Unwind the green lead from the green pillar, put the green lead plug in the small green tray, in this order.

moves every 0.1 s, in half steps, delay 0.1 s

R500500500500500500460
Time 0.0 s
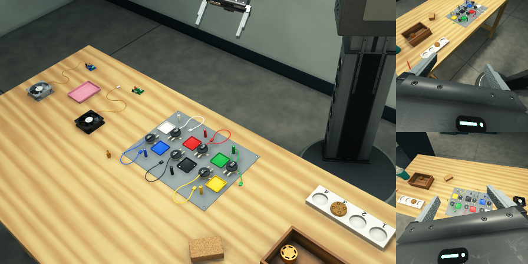C544 R498663520461553425408484536110e503626629 L653692486418558499515524596110e768670495

R497504497497504494460
R493510493495510485460
R487520485489516471460
R480530477485524460460
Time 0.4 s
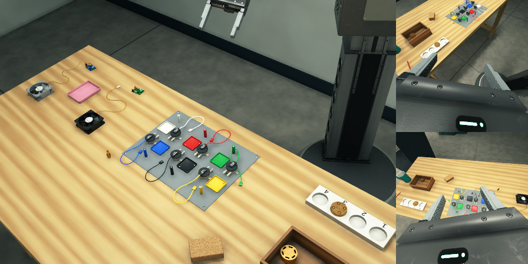C544 R498664519462554425409490540076e503627628 L653692486418558499515524596110e768670495

R474540469482532446462
R471552463478540434500
R473562459478546429500
R478568456480546427500
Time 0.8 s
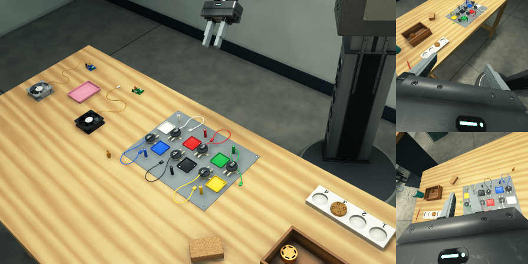C544 R493672513466558426424530558031e498632624 L653692486418558499515523596110e768670495

R482572454484548429500
R485574454484548429500
R489578452487550431500
R495580452488550433500
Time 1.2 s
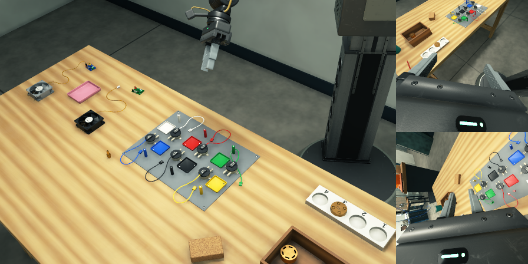C544 R489688503473565429475566571031e492643611 L653692486418558499515523596110e768670495

R501582452491550435500
R505584453494550438500
R509584451496552439500
R515584451499552442500
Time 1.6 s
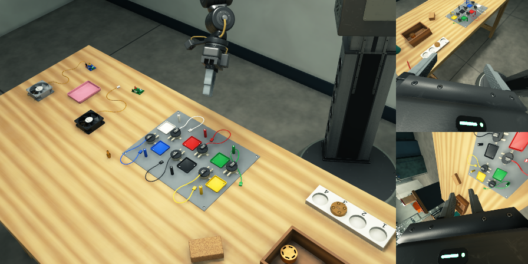C544 R489704493480572434528569567031e488659598 L653692486418558499515524596110e768670495

R520586451499552445500
R525586452502552448500
R528584455503552449500
R532582456503552452500
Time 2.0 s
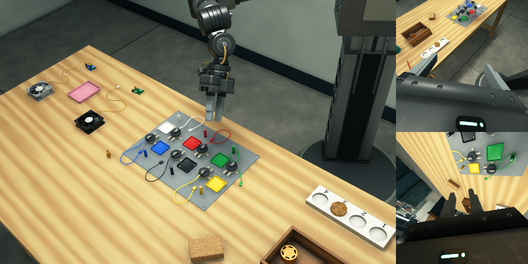C544 R494721484486579440571550549031e489677583 L653692486418558499515523596110e768670495

R536580457505554456500e519552431
R540580458508554459500e522542428
R540574458508554461500e522530431
R542576463508554464500e527532432
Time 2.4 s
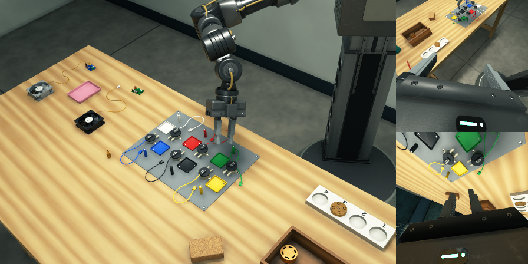C544 R501737476489585448595524520031e493686569 L653692486418558499515524596110e768670495

R539568466507550469500e527526438
R538560470507546474500e526522442
R531548474506540478500e524520449
R529538480506534484500e524522459
